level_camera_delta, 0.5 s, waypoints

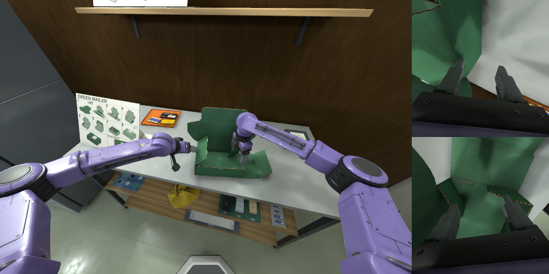R 166 545 439, 1 100 2, 34 1 -94, 74. L -86 532 459, 38 76 53, -92 32 21, 57. Base. Head 0 44. Camera 626, 0 69 72, 100 0 0

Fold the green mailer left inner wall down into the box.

R497513496495497501499 L503499506500504499503 B500500500
